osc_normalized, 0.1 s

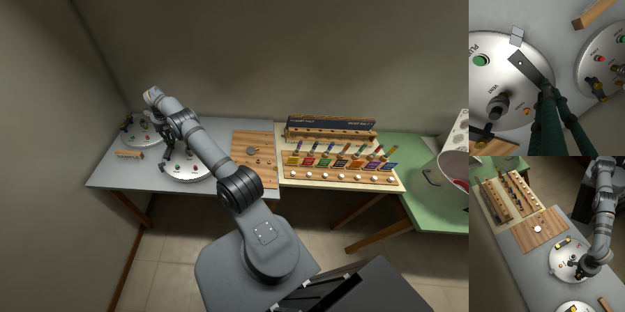R 778 119 113, 17 3 -98, 47 88 11, 25. Base. Head -28 51. Camera 7 133 832, 55 -29 -78, -47 -88 0

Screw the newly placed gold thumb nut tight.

[0.000, 0.000, -0.006, 0.050, 0.007, -0.324, 0.77, 0.000, 0.000, 0.000, 0.000, 0.000]
